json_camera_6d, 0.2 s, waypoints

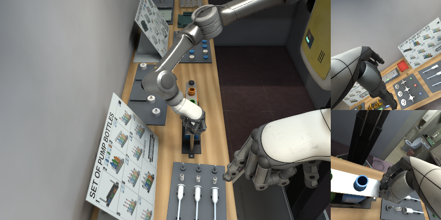R 102 69 1019, 4 70 71, 92 26 -30, 16, tips 16 33 134, 26 65 135, 6 66 135, -11 46 61. L 159 101 418, 4 71 70, 100 0 -6, 74, tips 9 10 133, 16 -112 134, 6 -47 80, -11 -44 72. Base. Camera 1760, -4 -71 -70
{"right": {"position": [0.102, 0.069, 1.019], "rotation": [0.394, -0.667, 0.633, 0.918, 0.255, -0.302], "gripper": 0.016, "thumb": [0.016, 0.033, 0.134], "index": [0.026, 0.065, 0.135], "middle": [0.006, 0.066, 0.135], "ring": [-0.011, 0.046, 0.061]}, "left": {"position": [0.159, 0.101, 0.418], "rotation": [0.044, -0.705, 0.708, 0.998, 0.002, -0.060], "gripper": 0.074, "thumb": [0.009, 0.010, 0.133], "index": [0.016, -0.112, 0.134], "middle": [0.006, -0.047, 0.080], "ring": [-0.011, -0.044, 0.072]}, "base": [0.000, 0.000, 0.000]}

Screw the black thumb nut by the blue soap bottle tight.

{"right": {"position": [0.102, 0.070, 1.018], "rotation": [0.931, -0.283, 0.230, 0.363, 0.643, -0.674], "gripper": 0.000, "thumb": [0.020, 0.067, 0.120], "index": [0.023, 0.052, 0.130], "middle": [0.006, 0.048, 0.127], "ring": [-0.011, 0.046, 0.060]}, "left": {"position": [0.160, 0.102, 0.417], "rotation": [0.044, -0.704, 0.709, 0.998, 0.003, -0.059], "gripper": 0.074, "thumb": [0.009, 0.010, 0.133], "index": [0.017, -0.113, 0.135], "middle": [0.006, -0.047, 0.081], "ring": [-0.011, -0.044, 0.072]}, "base": [0.000, 0.000, -0.001]}
